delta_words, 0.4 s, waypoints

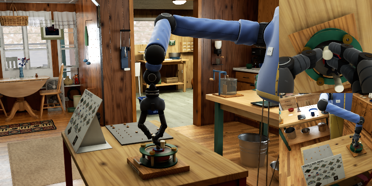R 50 420 1351, 0 100 -1, 100 0 0, 7, tips 0 -16 175, 15 15 177, -15 13 177. Base. Camera 1396, 0 17 99, 100 3 0

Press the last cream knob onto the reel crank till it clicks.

R right 1 down 9 tipaway 0 close 7t500519491i500485494m500485494 B500500500
